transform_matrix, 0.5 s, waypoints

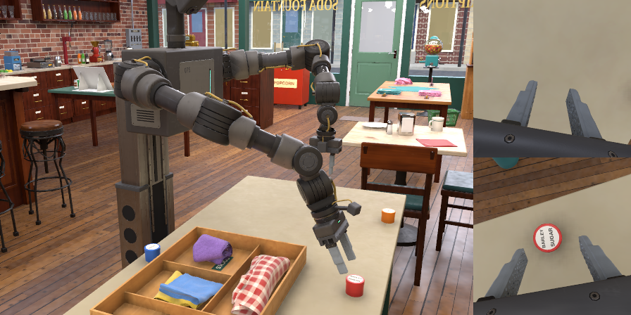R 740 -271 86, 44 1 -90, 1 -100 0, 69. L 505 270 152, 0 0 -100, 100 0 0, 40. Base. Camera 1000 -1350 657, -45 85 -26, 88 47 0
right matrix: 0.898 0.010 0.440 0.740 0.007 -1.000 0.009 -0.271 0.441 -0.004 -0.898 0.086; gripper: 0.069
left matrix: 0.000 1.000 -0.004 0.505 1.000 0.000 0.000 0.270 0.000 -0.004 -1.000 0.152; gripper: 0.040
base: 0.000 0.000 0.000

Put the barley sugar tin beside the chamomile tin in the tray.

right matrix: 0.893 0.011 0.450 0.761 0.009 -1.000 0.007 -0.260 0.450 -0.002 -0.893 0.024
left matrix: 0.000 1.000 -0.005 0.505 1.000 0.000 -0.001 0.270 -0.001 -0.005 -1.000 0.152
